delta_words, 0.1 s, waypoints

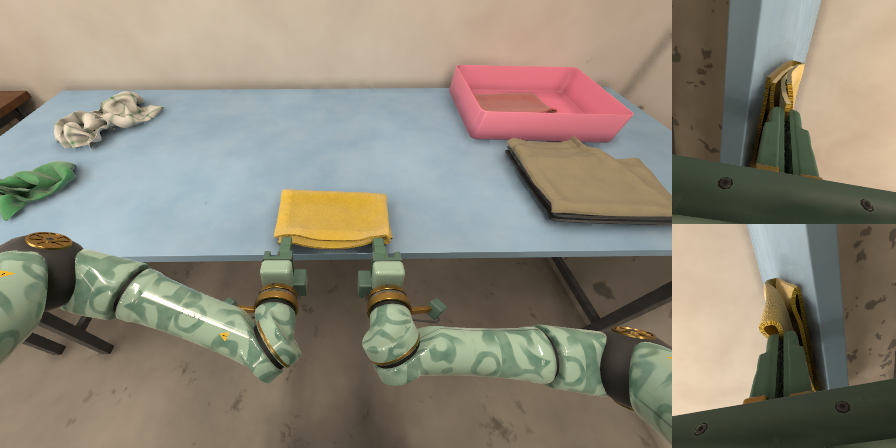R 83 451 321, 0 20 98, 1 98 -20, 3. L -98 454 325, -3 20 98, 1 -98 20, 3. Base. Head 0 50. Camera 486, 0 77 64, 100 0 0

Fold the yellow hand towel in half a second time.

R down 1 near 13 tipaway 1 close 3 L down 2 near 12 tipaway 2 open 1 B500500500 E500499
